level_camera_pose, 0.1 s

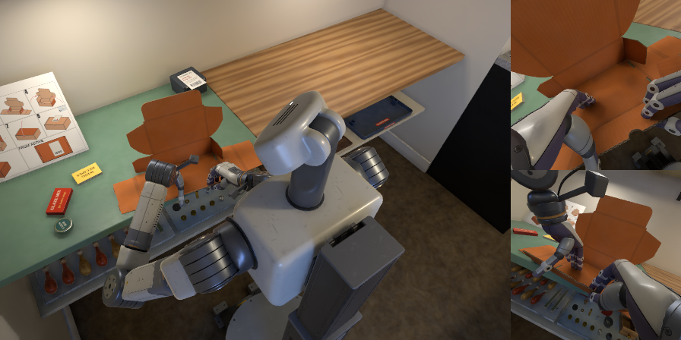R -119 974 738, -53 84 8, -54 -41 74, 3, tips 15 40 125, 21 58 126, 4 58 125, -13 56 122, -28 53 109. L -223 994 735, 27 96 -3, 40 -14 -91, 96, tips -8 27 110, 21 -105 124, 4 -106 125, -12 -107 121, -28 -103 103. Base. Camera 1873, 2 77 64, 100 -3 0
R470744435447584508446459574003t500500500i500500500m500500500r500500500l500500500 L444748434527596497540486409096t500500500i500500500m500500500r500500500l500500500 B500500500

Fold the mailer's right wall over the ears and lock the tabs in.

R469743437452588497444472578000t502520490i499486495m500494498r500497499 L444752434530595492538480410096t496499499i501499500m499498501l500499499
